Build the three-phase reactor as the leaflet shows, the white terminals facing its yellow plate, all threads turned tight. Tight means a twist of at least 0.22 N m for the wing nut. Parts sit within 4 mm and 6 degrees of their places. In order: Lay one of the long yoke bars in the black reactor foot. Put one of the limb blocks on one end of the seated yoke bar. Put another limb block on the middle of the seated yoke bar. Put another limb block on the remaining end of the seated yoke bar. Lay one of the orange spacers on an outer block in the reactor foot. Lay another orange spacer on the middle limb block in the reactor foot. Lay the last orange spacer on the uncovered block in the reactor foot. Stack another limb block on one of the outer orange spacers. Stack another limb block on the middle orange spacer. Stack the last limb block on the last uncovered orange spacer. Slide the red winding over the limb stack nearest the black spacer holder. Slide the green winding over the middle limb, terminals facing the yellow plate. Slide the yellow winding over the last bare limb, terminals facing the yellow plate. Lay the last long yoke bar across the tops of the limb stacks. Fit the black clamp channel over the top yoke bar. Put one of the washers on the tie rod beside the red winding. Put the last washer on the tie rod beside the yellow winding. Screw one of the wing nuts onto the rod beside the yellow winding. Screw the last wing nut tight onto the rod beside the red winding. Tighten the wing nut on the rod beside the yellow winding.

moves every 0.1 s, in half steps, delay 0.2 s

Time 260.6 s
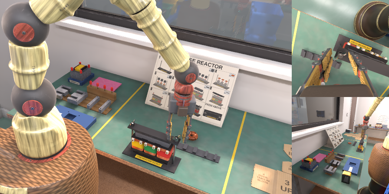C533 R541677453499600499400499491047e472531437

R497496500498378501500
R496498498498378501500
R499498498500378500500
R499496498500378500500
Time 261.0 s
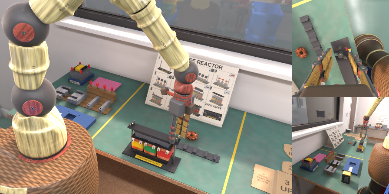C533 R541677453500600498444499417047e472530438

R497496500498378501500
R496496498498378501500
R497498500498378501500
R497496500500378500500
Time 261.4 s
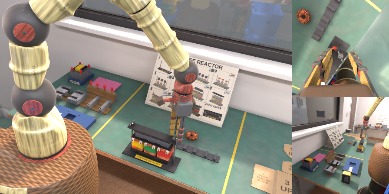C533 R541677453500600499528499404047e472530438

R497498500500378500500
R496496498500378500500
R496496498498378501500
R497496500498378501500
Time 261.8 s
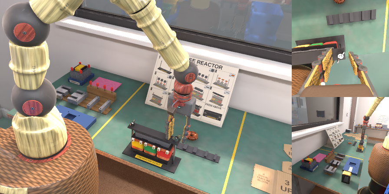C533 R541677453500600499592499460047e472530437

R500498500500378500500
R499498498500378500500
R496496498500378500500
R496496498498378501500
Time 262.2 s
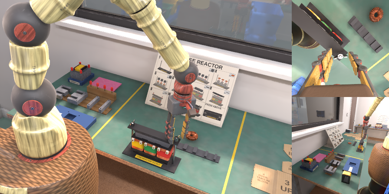C533 R541677453500600499589500546047e472530437

R497496500500386500500
R498496501500428500500
R497496500500472500500
hold
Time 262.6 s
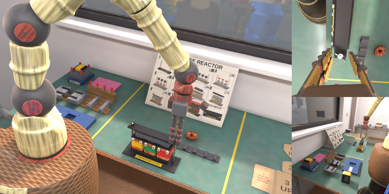C533 R541677452500600499523501597047e472530437

hold
R498496497500496500460
R499496496500490500460
R499496496500486500460
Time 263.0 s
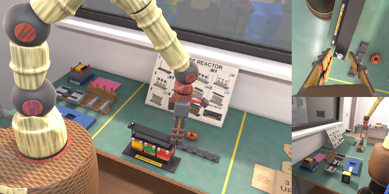C533 R541677453500600499511501599047e472530437

R499496498500488500500
R497496500500506500500
R497496500500532500460
R497496500500570497500
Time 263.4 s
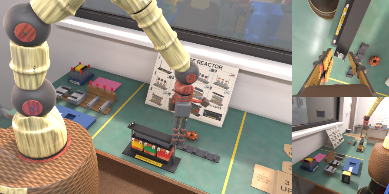C533 R541677452499600499503501600041e472530437

R497496500500602497500
R497496500502618499500
R496496498500620500500
R496496498500620500500
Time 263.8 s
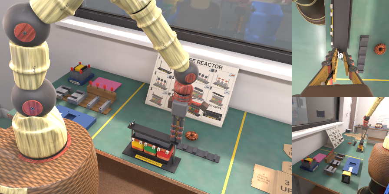C533 R541677452500600499546500589015e472530437

R496496498502620499500
R496496498502620499500
R497496500502622499500
R497496500500622500500
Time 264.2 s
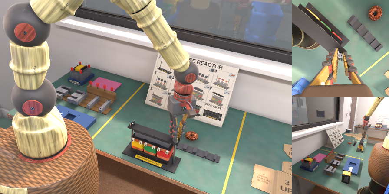C533 R541677452500600499597500523013e472530437

R497496500502620499500
R497496500502620499500
R499496498502620499500
R499496498502620499500
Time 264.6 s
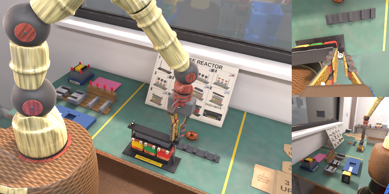C533 R541677452500600499580499441013e472530437

R499496498502622499500
R499496498502622499500
R499496498500620497500
R499496498500620497500
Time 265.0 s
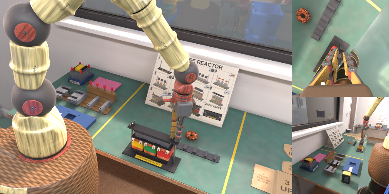C533 R541677452499600498506499400013e472530437

R499496498500620497500
R498496497500620497500
R498496497500622497500
R498496497500622497500
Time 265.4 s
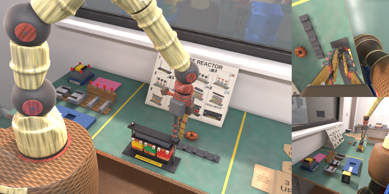C533 R541677452499600498428498430013e473530438

R498496497500620497500
R498496497500620497500
R498496497500622497500
R498496497499622498500
